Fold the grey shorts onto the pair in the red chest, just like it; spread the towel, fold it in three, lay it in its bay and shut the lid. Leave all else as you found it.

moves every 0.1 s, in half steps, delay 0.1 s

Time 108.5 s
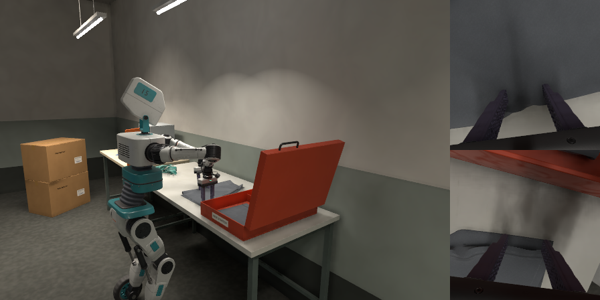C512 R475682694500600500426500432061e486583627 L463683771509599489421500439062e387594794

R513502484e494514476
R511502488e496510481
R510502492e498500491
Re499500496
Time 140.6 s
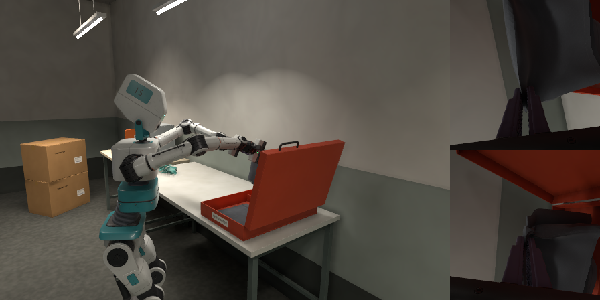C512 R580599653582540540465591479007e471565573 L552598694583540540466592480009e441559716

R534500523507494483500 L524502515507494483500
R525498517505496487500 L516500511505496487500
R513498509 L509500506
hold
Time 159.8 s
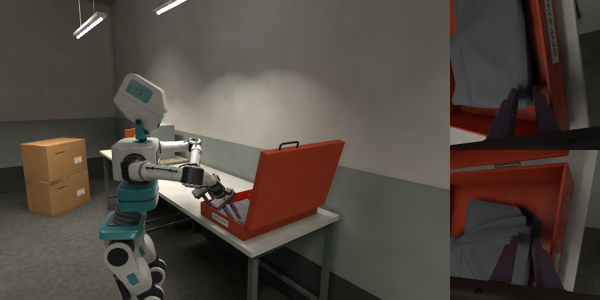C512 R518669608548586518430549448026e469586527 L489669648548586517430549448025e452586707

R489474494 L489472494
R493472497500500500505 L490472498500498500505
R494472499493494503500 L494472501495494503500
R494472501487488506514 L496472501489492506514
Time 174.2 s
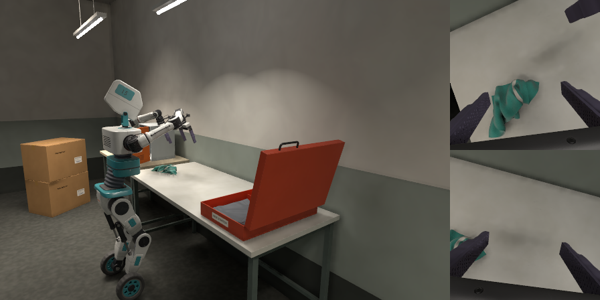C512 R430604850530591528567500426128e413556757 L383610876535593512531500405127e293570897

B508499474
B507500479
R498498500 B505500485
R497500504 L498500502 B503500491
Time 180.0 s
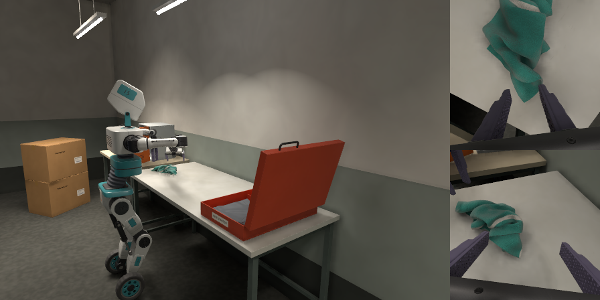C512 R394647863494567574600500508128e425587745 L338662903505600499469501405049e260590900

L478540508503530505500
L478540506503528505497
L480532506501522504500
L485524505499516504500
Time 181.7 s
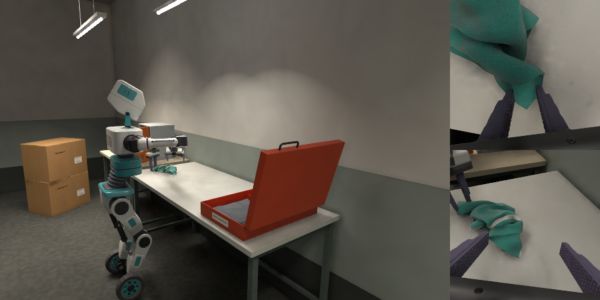C512 R394647863494567574600500508128e425587745 L333683905501600501447501415038e261594901

L500508500
L500510500
hold
hold
L500510500500500500492
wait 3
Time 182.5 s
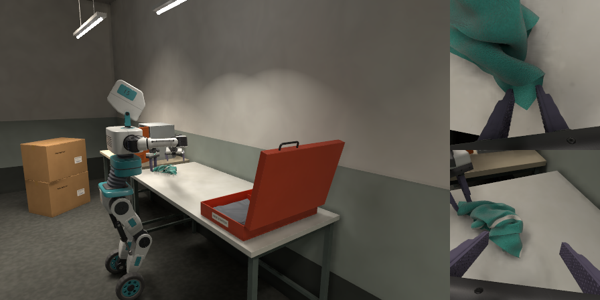C512 R394647863494567574600500508128e425587745 L333683905501600501447501415033e261594901

hold
hold
L498508500500500502494
hold
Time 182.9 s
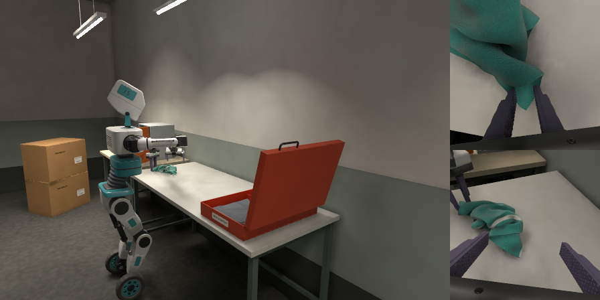C512 R394647863494567574600500508128e425587745 L333683905500600501447501415025e261594901

hold
hold
L498510500500500500493
hold
hold
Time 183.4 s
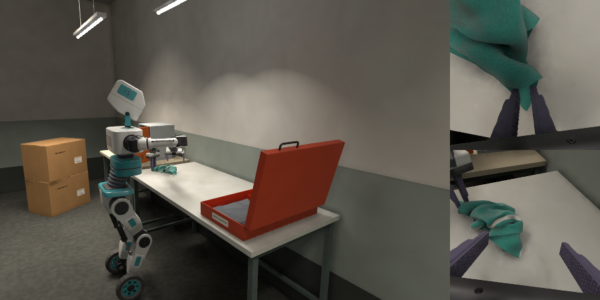C512 R394647863494567574600500508128e425587745 L334683905501600501447501415019e261594901

hold
L498510500500500502493
hold
hold
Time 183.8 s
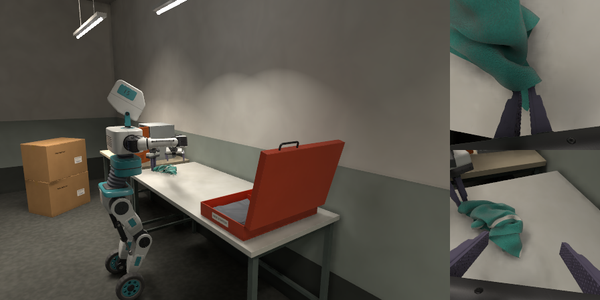C512 R394647863494567574600500508128e425587745 L334683905500600501447501415012e262594901

hold
L498508500498500500495
hold
hold
hold
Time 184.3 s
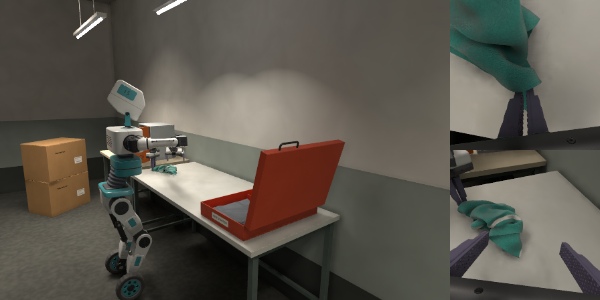C512 R394647863494567574600500508128e425587745 L334683905501600500447501415007e261594901

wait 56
R510490490502498500500 L498492498
R519480475506496501500 L502470498498498498500
R528468461508496502500 L509446498497498495495
R532460451510496502500e507476430 L511430496495496495500
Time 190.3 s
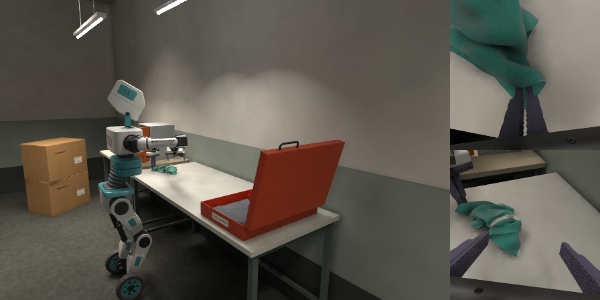C512 R397644859493565576600500510128e427586736 L334679905502600500448501415005e259593900

R532460449510494502500e504476425 L513426494495496493500
R532462451510494502500 L515426495495496493500
R526470462508496502500 L513440494
R513486484 L509470498
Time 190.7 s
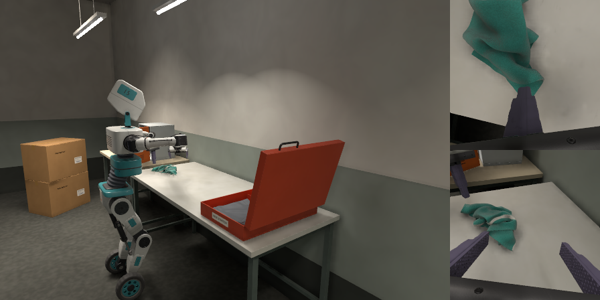C512 R404635848489558580599500513128e427582721 L337662904507600496450501413000e258590900

R502498498 L504494501498500500500
L500502502
hold
hold
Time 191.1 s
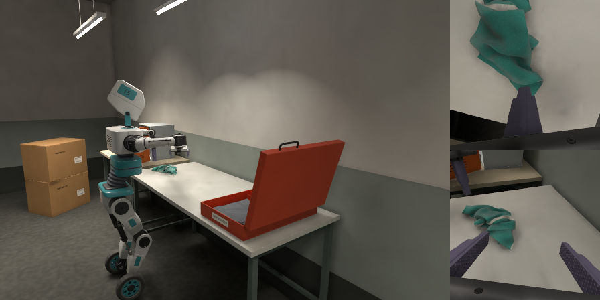C512 R405634847489558581599500514128e427582720 L338660903508600495450500413000e258590900

L500500500
hold
hold
hold
R500500500
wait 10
L500500500500500500510
L498504500
L498510502502502502528
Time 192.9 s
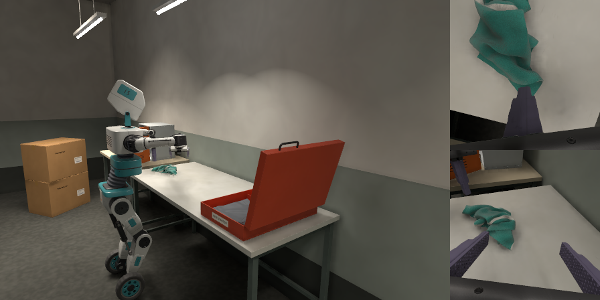C512 R405634847489558581599500514128e427582720 L337660903508600495450500413000e258590900

L495516503503502505500
L495518503503502505528
L494518501503502505500
L493520503503502505518
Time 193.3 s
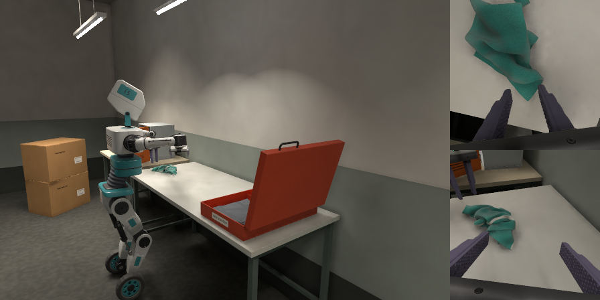C512 R405634847489558581599500514128e427582720 L336664904504600498449500414046e259591900

L493520503503504505500
L493518503503504505509
L496514501
L498510502502500502500
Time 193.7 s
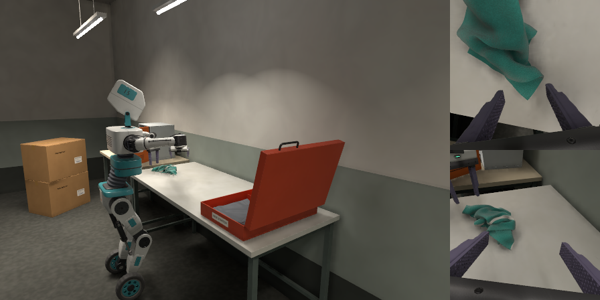C512 R405634847489558581599500514128e427582720 L335668904501600500447500415074e260591900

hold
L500502500
hold
hold
L498514502500500500503
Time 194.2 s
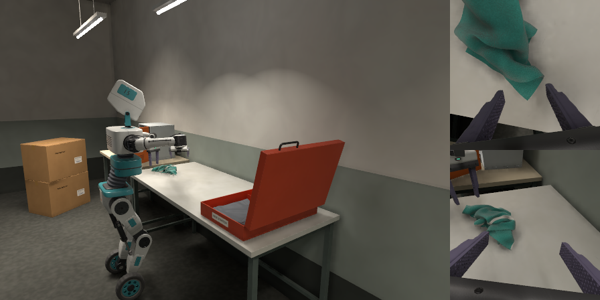C512 R405634847489558581599500514128e427582720 L335669904500600500447500415074e260591901

L498530502500500500508
L498542502
L496548501500502500506
L496540501
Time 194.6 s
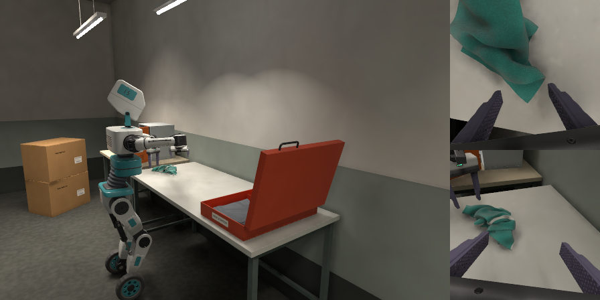C512 R405634847489558581599500514128e427582720 L334676905500600500447500415086e261593901

L498530502
L500522500
L500516500
L500512500
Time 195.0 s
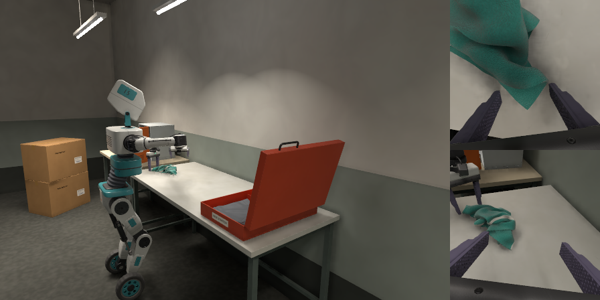C512 R405634847489558581599500514128e427582720 L334683905500600500446500416086e262594901

L500510500
L500506500
hold
L500504500
hold
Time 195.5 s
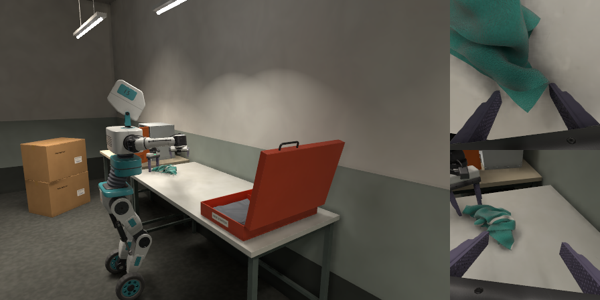C512 R405634847489558581599500514128e427582720 L334684905500600500446500416086e262595901

hold
L500504500500500500463
hold
hold
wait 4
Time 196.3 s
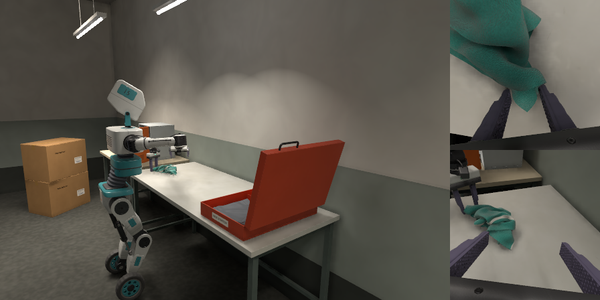C512 R405634847489558581599500514128e427582720 L334684905500600500446500416049e262595901

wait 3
L502504498500500500490
L502504498500500500490
L503504496500500500490
L505504497
L503504496498500500490
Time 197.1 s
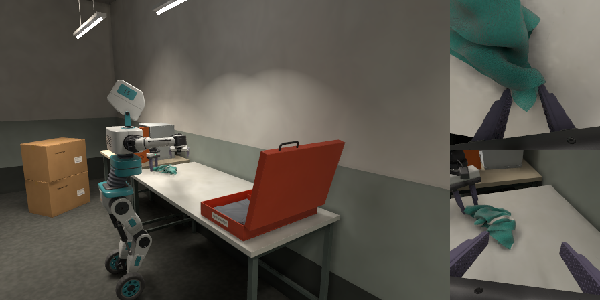C512 R405634847489558581599500514128e427582720 L334684904500600500446500416038e263595901

L502504500498498500490
L502504500500500500490
L500504500500500500490
hold
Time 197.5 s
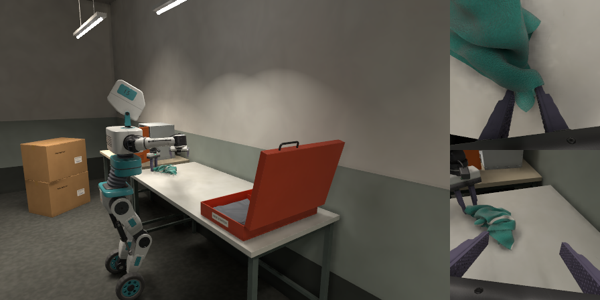C512 R405634847489558581599500514128e427582720 L335684904500600500446500416031e263595901

L500504500500500500490
L500504500500500500490
L500504500500500500490
L500504502500500500496
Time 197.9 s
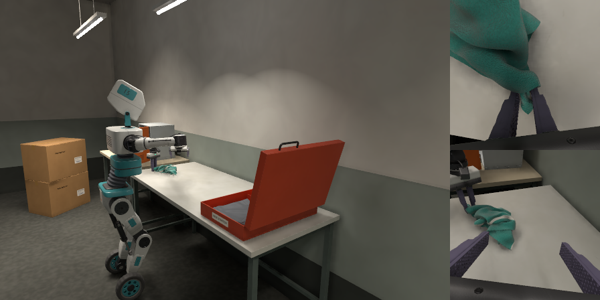C512 R405634847489558581599500514128e427582720 L335684904500600500446500416018e263595901

hold
hold
hold
hold
L500504502500500500493
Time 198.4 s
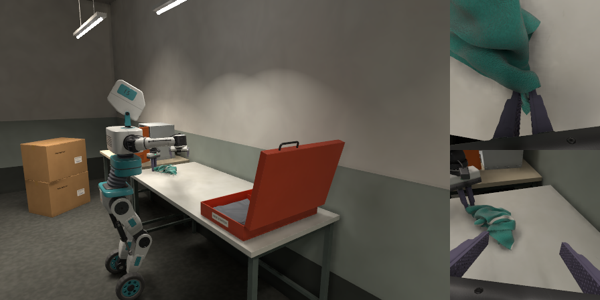C512 R405634847489558581599500514128e427582720 L335684904500600500446500416014e263595901

L500504502500500500493
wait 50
L500498500
L500492500
L502484500
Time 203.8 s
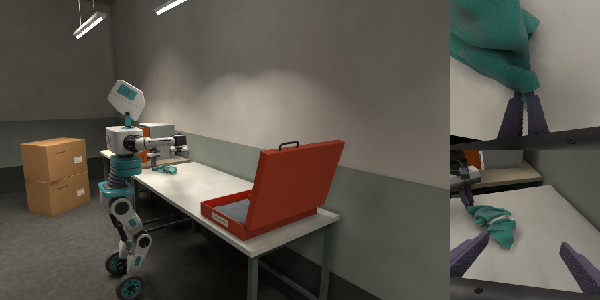C512 R405634847489558581599500514128e427582720 L335684904500600500446500416007e263595901

L502478498
L502478498
L504478499
L504478499
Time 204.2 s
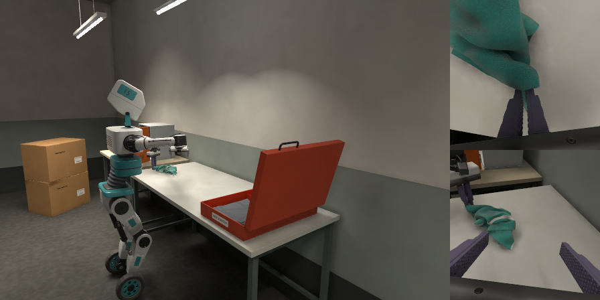C512 R405634847489558581599500514128e427582720 L335679904500600500446500416007e262594901

L502478498
L502478498
L504478499
L504478499
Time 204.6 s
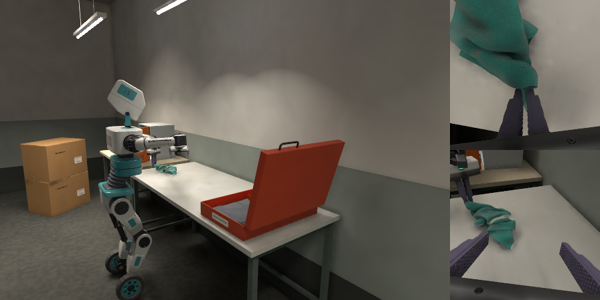C512 R405634847489558581599500514128e427582720 L336674904500600500446500416007e262593901

L502478498
L500484498
L502488498
hold
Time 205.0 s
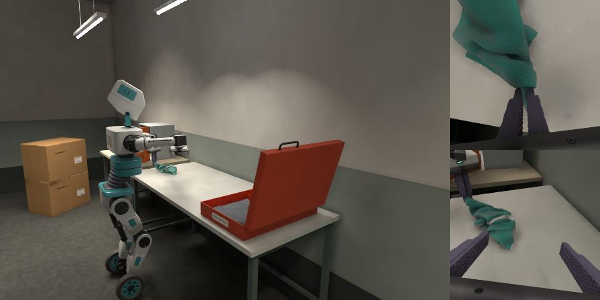C512 R405634847489558581599500514128e427582720 L336670903500600500446500416007e262592901

hold
hold
R503494494502500500500 L502486498498498500500
R509486487504498501500 L507468497496498497500
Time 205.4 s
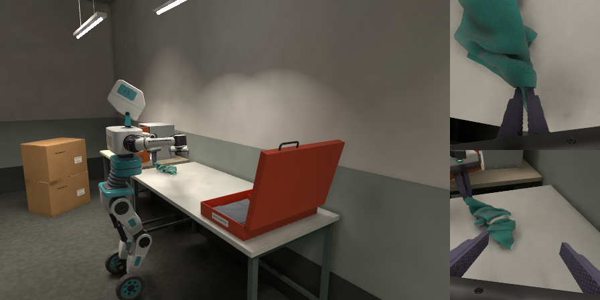C512 R405634847489558581599500514128e427582720 L336669903500600500446500416007e262592901

R512478480506496501500 L511454496497498495500
R513474474508496502500 L513446494497496493500
R513474474508496502500 L517440495497496493500
R515474476508496502500 L518440493495496495500
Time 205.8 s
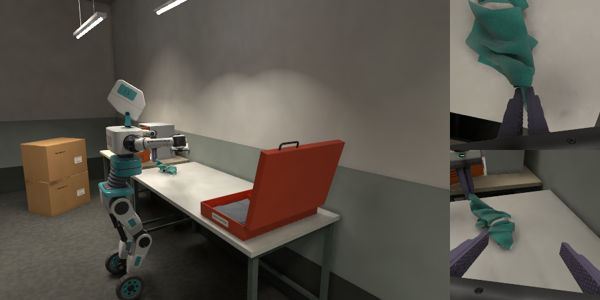C512 R408629842486554583599501516128e426583711 L339658902504600498448500414007e261590901

R514474478508496502500 L520440494495496495500
R512476478508496502500 L520442494497496493500
R512476478508498502500 L520442494497496493500
R512478480508498502500 L520442494495496493500
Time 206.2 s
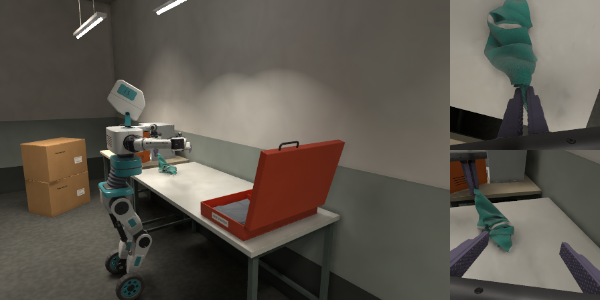C512 R411623837483548586598500519128e424586704 L343645901509599495451500413007e263588901

R512478482508496502500 L524444492495494493500e510480502
R511480484506496501500 L526444493496494491500
R511480486506498501500 L526444491496494491500
R509482485506498501500 L526444491496494491500
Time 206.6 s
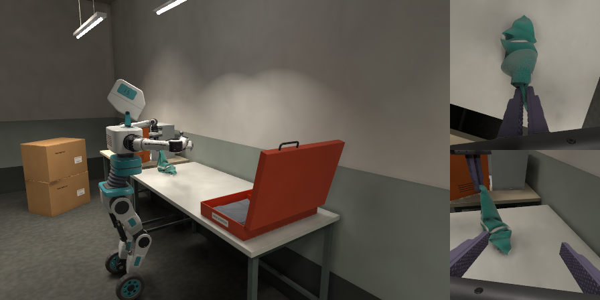C512 R413618833481544588598500521128e423588698 L349632899516598492455500411007e266585902

R509480485506498501500 L528444491496494489500
R509482485506500501500 L530444492496494489500
R511482488506500501500 L530446492494494491500
R508482489506498501500 L532446492496494491500
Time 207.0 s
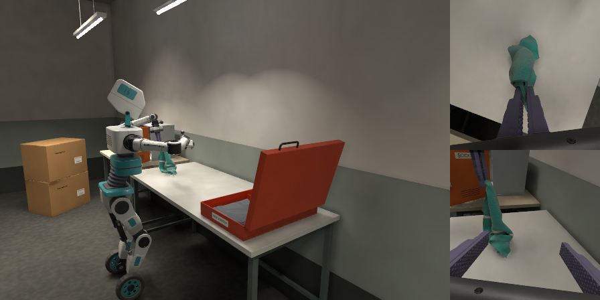C512 R415614830480539590598500522128e421590694 L355619897524597490459501409007e270582903

R509484487506498501500 L532446490496494489500e520478500
R509484487506498501500 L533446488496494489500
R508482489506498501500 L534444490496494489500
R508482489506498501500 L534446490496494489500
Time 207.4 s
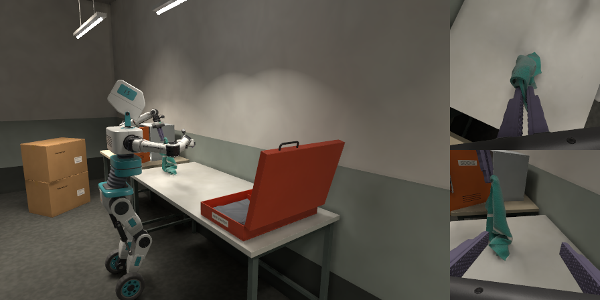C512 R417610827478535591597500523128e420592692 L362607895532594488463500407007e275578903

R508484489506498501500 L534446490496494489500
R509484487508498502500 L534444490496494489500
R507484487506498501500 L532446490496494489500
R508482489506498501500 L532446490496494489500
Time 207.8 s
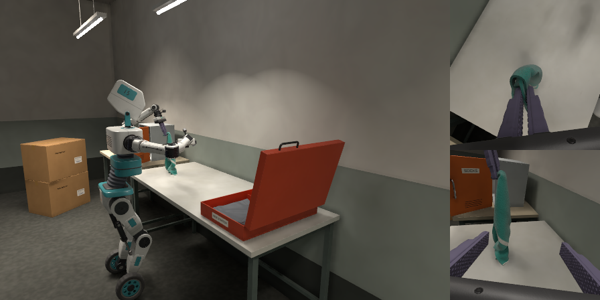C512 R419607825477530592597500525128e418594689 L370595893539591486467500406007e281574903

R508482489506498501500 L532444492496494489500
R507482487506498503500 L532444492496492489500
R507480487506498503500 L532444492496494489500
R507482487506498501500 L532444492498494487500
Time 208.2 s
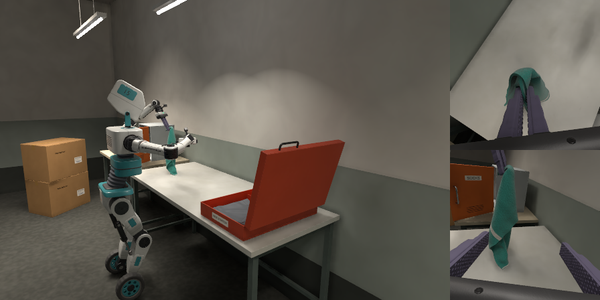C512 R421602822475526593597500526128e417595687 L377582891547587486472499404007e287569902

R509482487506498501500 L532444492498494487500
R509482487506498501500 L532444492498494489500
R507482487506498503500 L532444494498494489500
R507482487506496503500 L532444494498492487500e516472489
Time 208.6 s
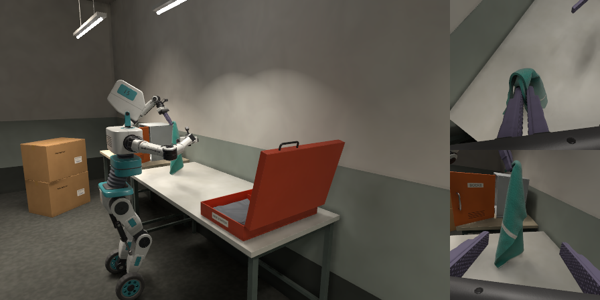C512 R423598819473522594596500528128e416596686 L384570889555583486475500403007e293564900

R506480489506498501500 L530444492498492487500
R507482487506498501500 L530444492498494489500
R507482487506498501500 L532444492498494487500
R507482487506498503500 L532444492498494487500
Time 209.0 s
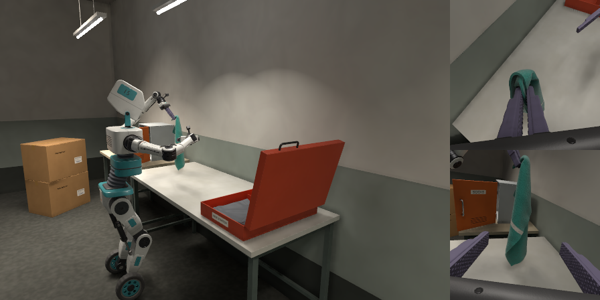C512 R424594816471517594596500529128e415596684 L391557888562578488480500402007e298558897

R507480487506496501500 L532444494498494489500
R507480487506496501500 L532444494498494489500
R504482489506498503500 L532444492498494487500
R506480489506498501500e496494491 L532444494498492487500
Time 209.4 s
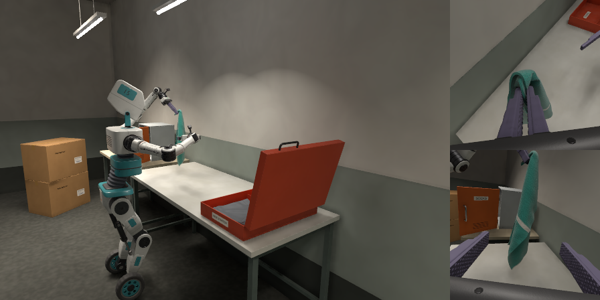C512 R426590813469513594595500532128e415597683 L399545886568572489485500401007e304552892

R507480487506498501500 L530442494498492487500
R507482487506498501500 L530446494498494487500
R504486491506498501500 L525456495500496490500
R503490493 L519468498499496494500
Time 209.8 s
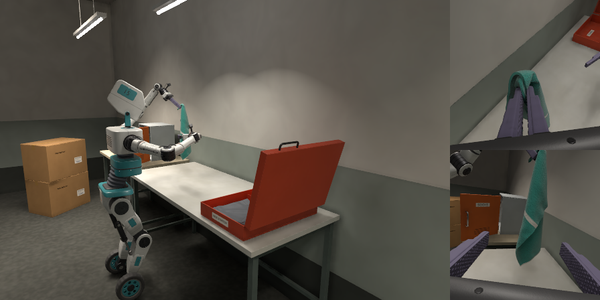C512 R427586811467508594594499533128e414596682 L405533884575566492489500401007e308547887

R503494496 L509482498
hold
hold
hold
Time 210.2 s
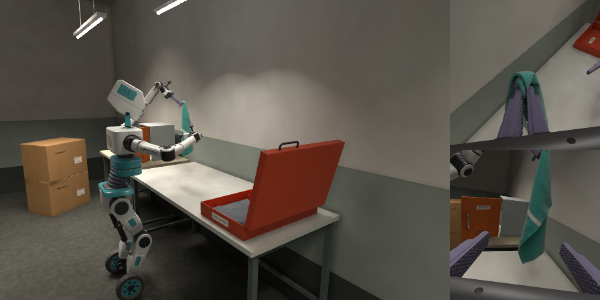C512 R427585810467507594594499533128e414596682 L407529884576565492491500400007e309545885

hold
hold
hold
hold
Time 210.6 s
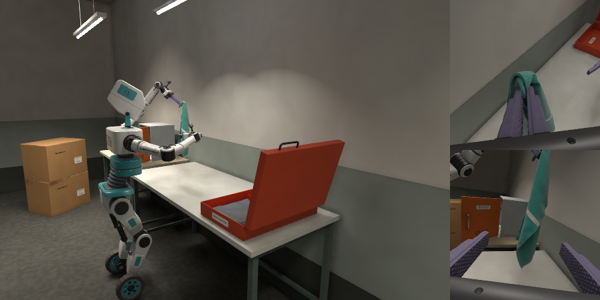C512 R427585810467507594594499533128e414596682 L407530884576564493491500400007e309545886

hold
hold
hold
hold
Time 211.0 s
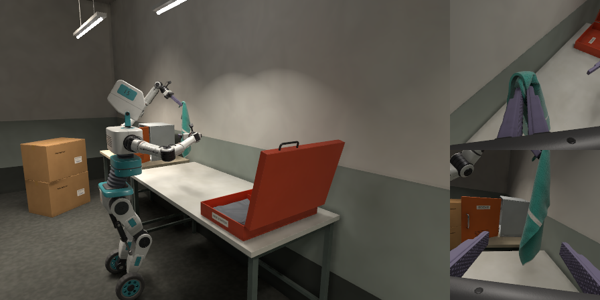C512 R427585810467507594594499533128e414596682 L407530884576564493491500400007e309545886

hold
hold
hold
hold
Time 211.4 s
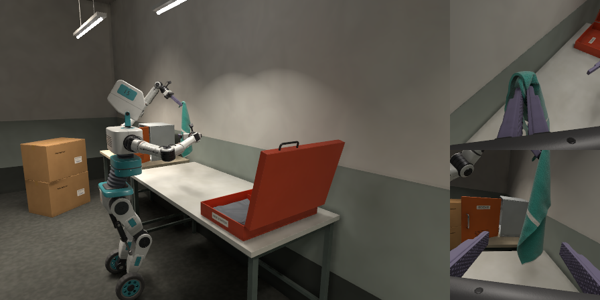C512 R427585810467507594594499533128e414596682 L407530884576564493491500400007e309545886

hold
hold
hold
hold
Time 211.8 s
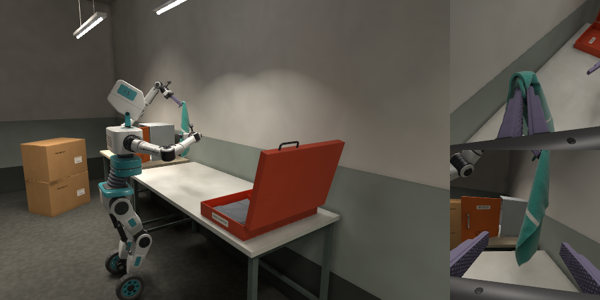C512 R427585810467507594594499533128e414596682 L407530884576564493491500400007e309545886

hold
hold
hold
hold
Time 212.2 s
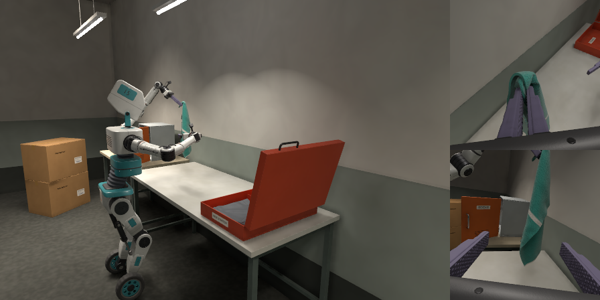C512 R427585810467507594594499533128e414596682 L407530884576564493491500400007e309545886

hold
hold
hold
hold
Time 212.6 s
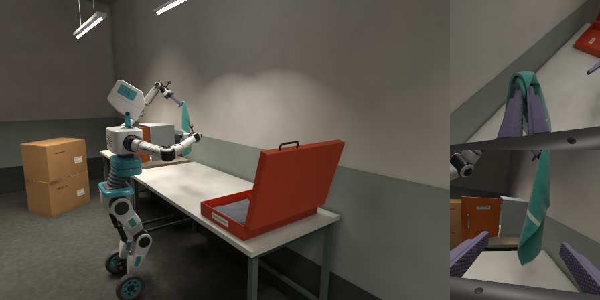C512 R427585810467507594594499533128e414596682 L407530884576564493491500400007e309545886

hold
hold
hold
hold
